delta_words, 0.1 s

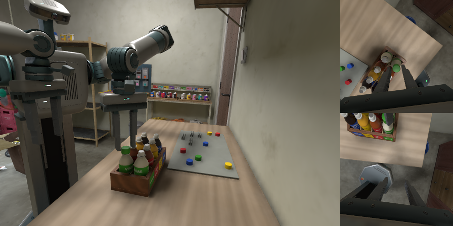R -360 201 471, 0 100 0, -22 0 -98, 60. L -133 231 491, 0 100 0, -84 0 -54, 37. Base. Camera 1180, 1 24 97, 100 -4 0

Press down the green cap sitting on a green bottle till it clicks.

R right 0 L right 1 down 12 tipaway 0 B500500500
